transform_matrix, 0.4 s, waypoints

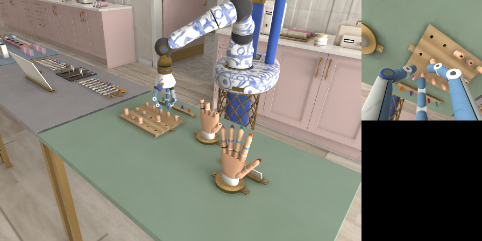R 508 -226 106, 1 2 -100, -34 -94 -2, 26, tips 0 -21 146, 18 10 147, -18 10 147. Base. Camera 1475 207 622, -82 -31 -49, -36 93 2
matrix: 0.941 -0.337 0.010 0.508 -0.337 -0.941 0.021 -0.226 0.003 -0.024 -1.000 0.106; gripper: 0.026; thumb: 0.000 -0.021 0.146; index: 0.018 0.010 0.147; middle: -0.018 0.010 0.147
base: 0.000 0.000 0.000

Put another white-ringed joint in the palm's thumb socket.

matrix: 0.931 -0.364 0.004 0.504 -0.364 -0.931 0.001 -0.265 0.004 -0.003 -1.000 0.064
